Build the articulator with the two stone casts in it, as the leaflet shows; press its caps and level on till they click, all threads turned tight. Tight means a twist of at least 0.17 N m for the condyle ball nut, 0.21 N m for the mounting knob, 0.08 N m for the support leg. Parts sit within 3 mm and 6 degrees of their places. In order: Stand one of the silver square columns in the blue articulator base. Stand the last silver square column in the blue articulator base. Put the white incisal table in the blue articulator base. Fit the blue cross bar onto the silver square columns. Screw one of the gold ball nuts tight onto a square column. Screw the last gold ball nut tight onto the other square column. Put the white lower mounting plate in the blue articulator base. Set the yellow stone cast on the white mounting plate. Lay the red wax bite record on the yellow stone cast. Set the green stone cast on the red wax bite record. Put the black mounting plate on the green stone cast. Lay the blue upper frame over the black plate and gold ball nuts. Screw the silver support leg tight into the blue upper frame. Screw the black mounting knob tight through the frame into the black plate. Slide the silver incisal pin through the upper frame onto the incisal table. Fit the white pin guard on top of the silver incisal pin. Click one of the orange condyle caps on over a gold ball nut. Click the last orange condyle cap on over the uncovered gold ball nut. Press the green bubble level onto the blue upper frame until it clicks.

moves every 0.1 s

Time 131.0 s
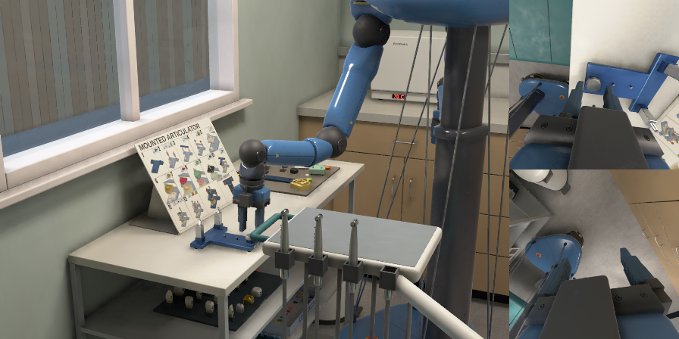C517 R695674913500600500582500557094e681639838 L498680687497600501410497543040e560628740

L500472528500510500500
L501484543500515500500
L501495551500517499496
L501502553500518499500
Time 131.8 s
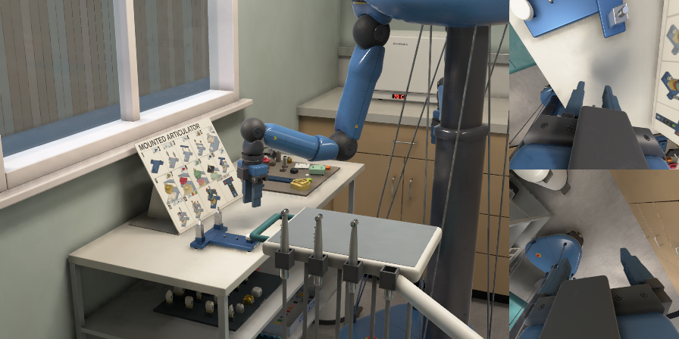C517 R695674913500600500582500557094e681639838 L499674731498600500443498582036e571636759

L502506553501518499500
L501506553500517500500
L500505553500517500500
L501505553501518500500
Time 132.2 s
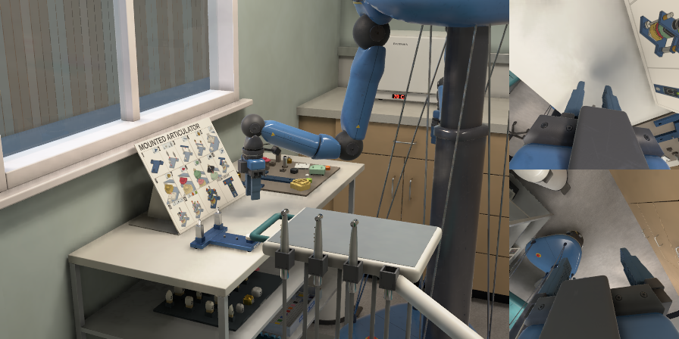C517 R695674913500600500582500557094e681639838 L499676755499600500467499594036e576638765

L501505552501518500500
L501505552500518500500
L500505553500518500500
L500505553501518500500
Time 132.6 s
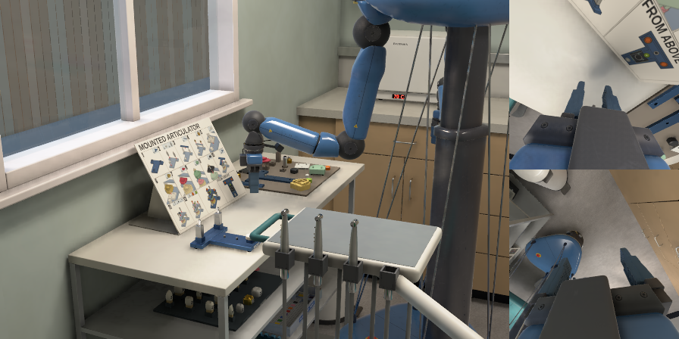C517 R695674913500600500582500557094e681639838 L500679778499600500495500600036e578638769

L500505553501518500500
L501505553501518500500
L501505553500517499500
L500505552500517499500
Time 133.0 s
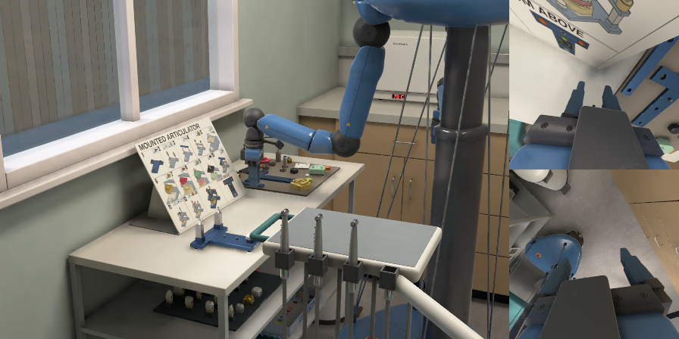C517 R695674913500600500582500557094e681639838 L501681802500600500522500598036e575637774

L500504547501516500500
L500504540501514500500
L500503531501510500500
L500501521501507500500
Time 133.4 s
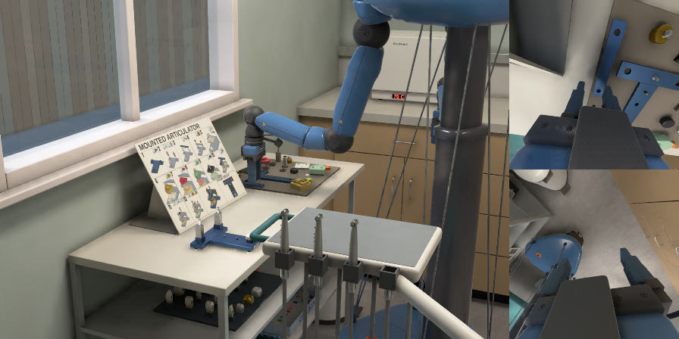C517 R695674913500600500582500557094e681639838 L501683817500600500539500592036e571636779

L500500512501504500500
L499500506500502500500
L500500503
L500500501
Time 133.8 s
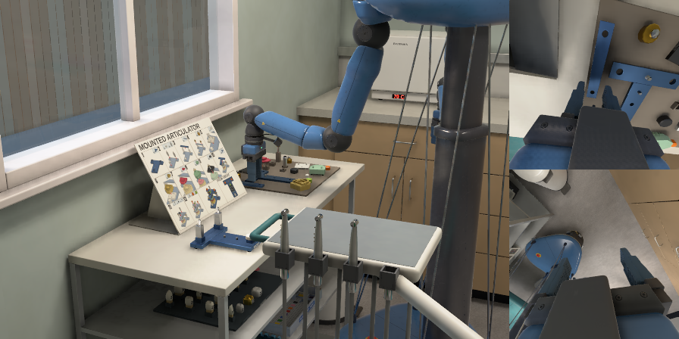C517 R695674913500600500582500557094e681639838 L501683820500600500543500590036e569635781

hold
hold
L501506499
L501513499
L501514499
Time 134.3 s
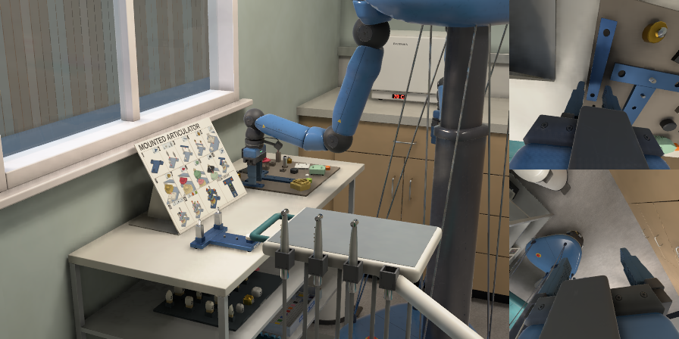C517 R695674913500600500582500557094e681639838 L501686820500600500543500590036e570635781

L501510500
L500505500
hold
L500500500
L500500500500500500477
hold
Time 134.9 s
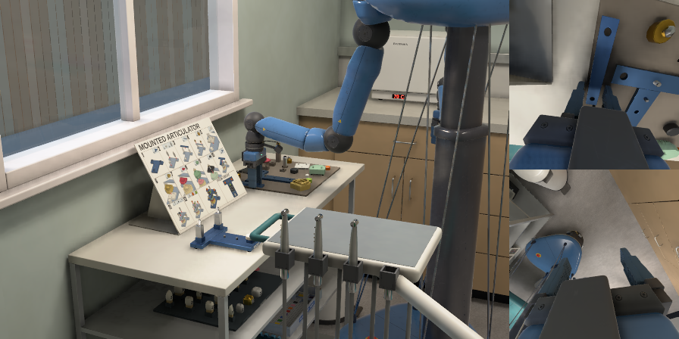C517 R695674913500600500582500557094e681639838 L501689820500600500543500590036e570635780

L500499500
hold
hold
hold
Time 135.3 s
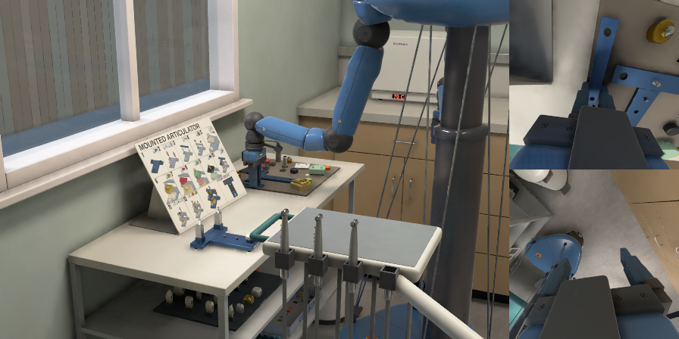C517 R695674913500600500582500557094e681639838 L501689820500600500543500590022e570635780

hold
hold
L500492500
L500481500
L501469499
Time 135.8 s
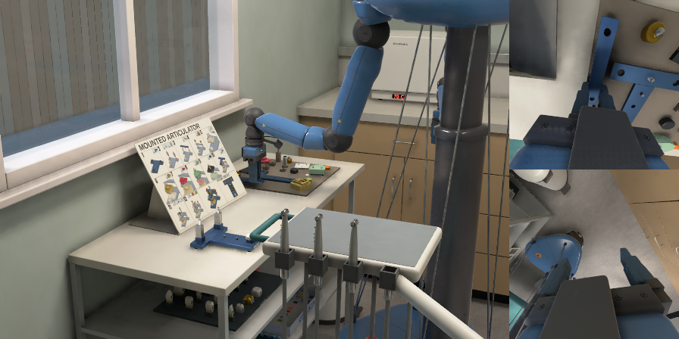C517 R695674913500600500582500557094e681639838 L501683820500600500543500590022e570635781

L503461496501499501500
L509462485502494503500
L517468472503488506500
L524480462504485508500
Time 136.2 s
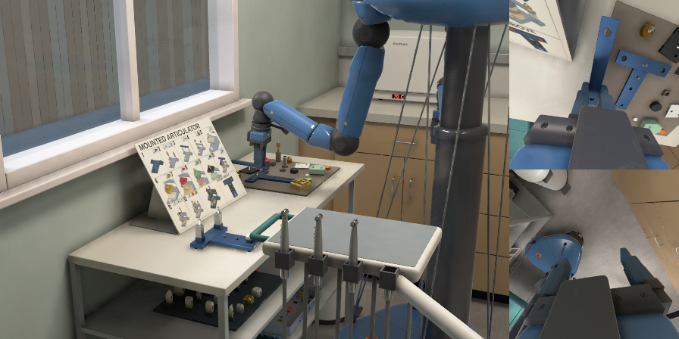C517 R695674913500600500582500557094e681639838 L505669814494600503534499594022e575637777

L526491456505482509500
L521497452504480508500
L514498450503479506500
L506499448502479504500
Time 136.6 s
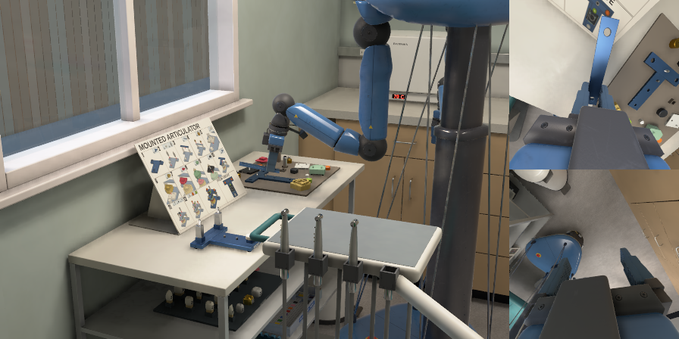C517 R695674913500600500582500557094e682639838 L514666790480598506501494600022e596639767

L500499446502479503500
L495499445501478502500
L492499445500478501500
L489499446500479500500
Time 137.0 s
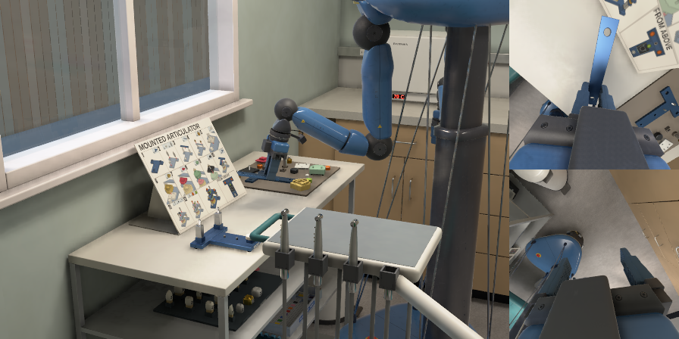C517 R695674913500600500582500557094e681639838 L512665766477597502469491595022e600638768

L486499447500479500500
L483499448500480498500
L479499449501480497500
L476499451501481496500
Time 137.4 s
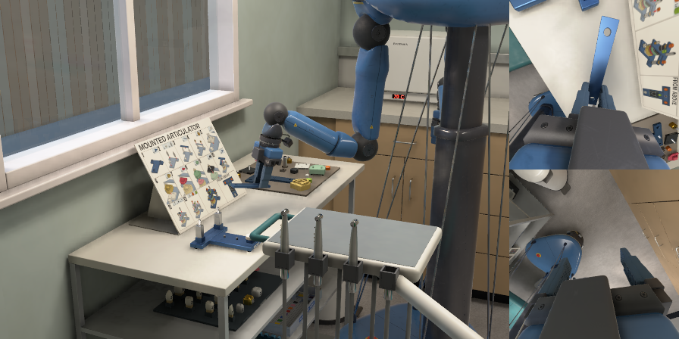C517 R695674913500600500582500557094e682639838 L504665743480598497441491581022e588639767

L474499452502482496500
L471499454502482495500
L470498456502483494500
L468498459503484494500
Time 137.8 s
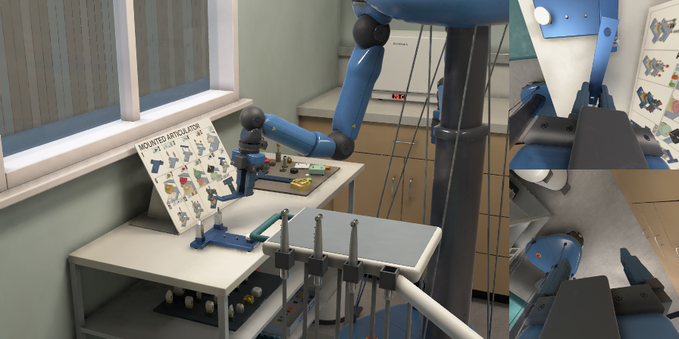C517 R695674913500600500582500557094e682639838 L491665723490599497422494562022e568635758

L468498461503485494500
L470498466502487495500
L474498473502489496500
L481498481501493497500
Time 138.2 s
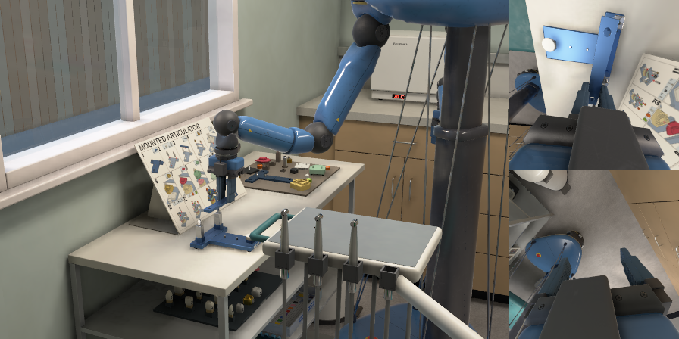C517 R695674913500600500582500557094e681639838 L479664710498600500411498546022e550626747

L488498487501496498500
L493499493500497499500
L496499497500498499500
hold
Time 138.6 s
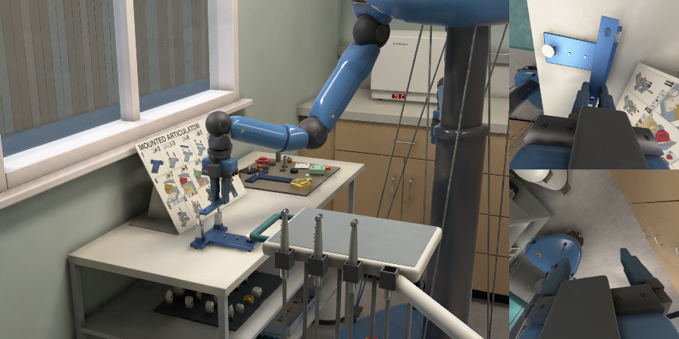C517 R695674913500600500582500557094e682639838 L476664707500600500409500542022e545622743

hold
hold
L497501502
L493504504
L490506505
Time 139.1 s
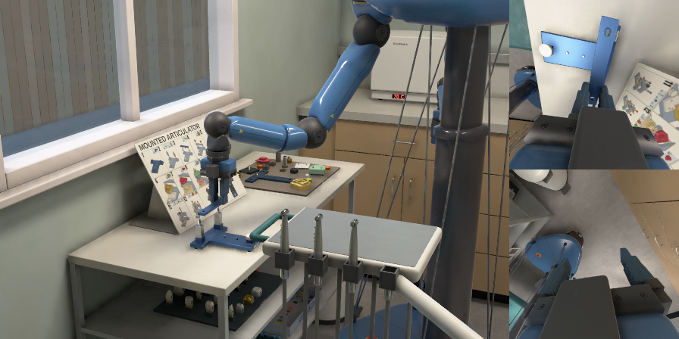C517 R695674913500600500582500557094e681639838 L475665708500600501409500542022e544621743

L490507505
L494507503
L497506501
L499504500
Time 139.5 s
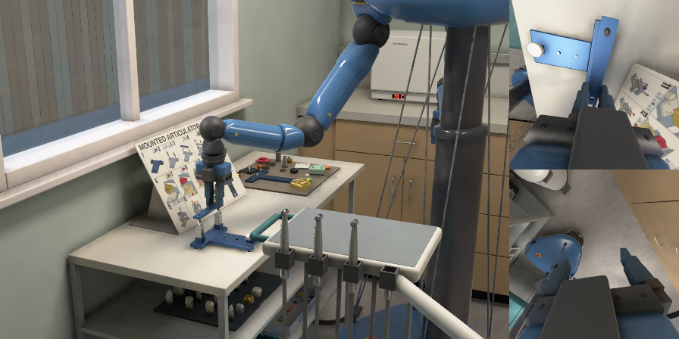C517 R695674913500600500582500557094e681639838 L472668709500600500409500542022e542620744

L500504500
L501505500
L501506500
L500507500
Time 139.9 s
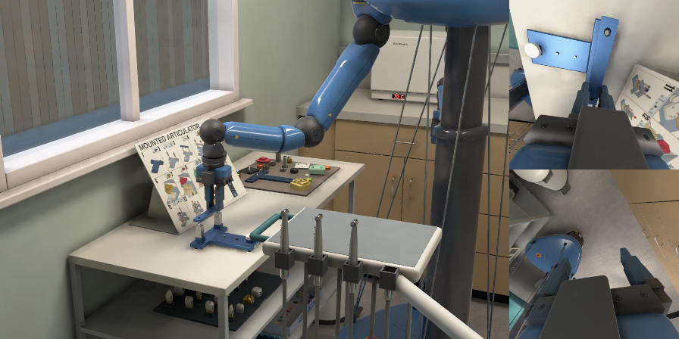C517 R695674913500600500582500557094e681639838 L472671709500600500409500542022e543621744

L500508500
L500508500
L500506500
L500503500
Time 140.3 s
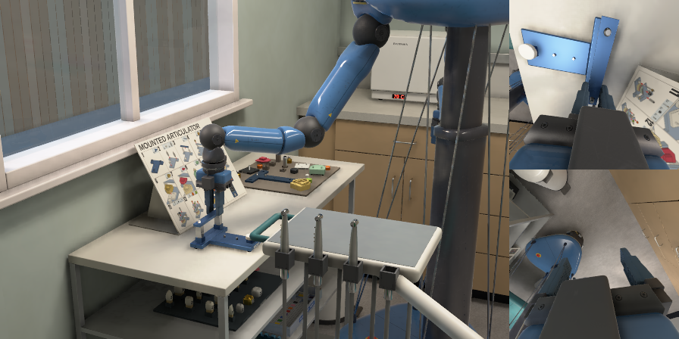C517 R695674913500600500582500557094e681639838 L471674709500600500409500542022e543621744

hold
hold
L500501500500499500515
hold
